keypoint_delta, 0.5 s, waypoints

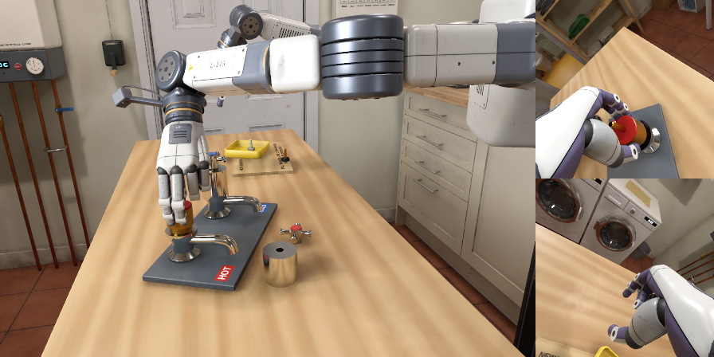R -165 187 1087, -3 100 -2, -100 -3 3, 30, tips 15 15 124, 15 78 125, 6 44 74, -10 40 66, -21 39 60. L -152 274 604, 0 100 0, -7 0 100, 38, tips 15 -20 125, 24 -73 126, 6 -73 125, -10 -40 66, -22 -39 59. Base. Camera 368, -1 35 94, 100 4 0

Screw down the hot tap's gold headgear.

R500499500499501499499501499t500500500i501500500m500500500r500500500l500500499 L499500500540500464464500536t502478495i499513498m500512497r500500495l501500495 B500500501
